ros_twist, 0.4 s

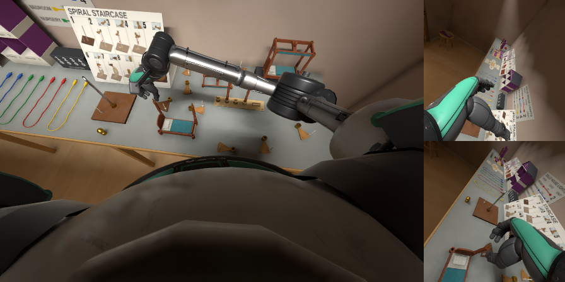R 432 165 182, 1 2 -100, 51 86 2, 27, tips 15 26 124, 23 68 125, 6 67 125, -10 40 66, -21 39 60. L 410 406 685, 89 0 -45, 13 -95 27, 96, tips 15 12 123, 21 -106 124, 4 -106 125, -13 -107 122, -28 -104 102. Base. Head -8 68. Camera 59 -8 603, 37 -5 -93, -14 -99 0

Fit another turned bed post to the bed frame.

right_twist: {linear: {x: 0.010, y: -0.051, z: 0.035}, angular: {x: 0.11, y: -0.18, z: -0.09}}
right_gripper: {position: 0.027}
right_thumb: {thumb_x: 0.000, thumb_y: 0.000, thumb_z: 0.000}
right_index: {index_x: 0.000, index_y: 0.000, index_z: 0.000}
right_middle: {middle_x: 0.000, middle_y: 0.000, middle_z: 0.000}
right_ring: {ring_x: 0.000, ring_y: 0.000, ring_z: 0.000}
right_little: {little_x: 0.000, little_y: 0.000, little_z: 0.000}
left_twist: {linear: {x: 0.000, y: 0.000, z: 0.000}, angular: {x: 0.00, y: 0.00, z: 0.00}}
left_gripper: {position: 0.096}
left_thumb: {thumb_x: 0.000, thumb_y: 0.000, thumb_z: 0.000}
left_index: {index_x: 0.000, index_y: 0.000, index_z: 0.000}
left_middle: {middle_x: 0.000, middle_y: 0.000, middle_z: 0.000}
left_ring: {ring_x: 0.000, ring_y: 0.000, ring_z: 0.000}
left_little: {little_x: 0.000, little_y: 0.000, little_z: 0.000}
cmd_vel: {linear: {x: 0.000, y: 0.000}, angular: {z: 0.000}}
head: {pan: 0.00, tilt: 0.00}
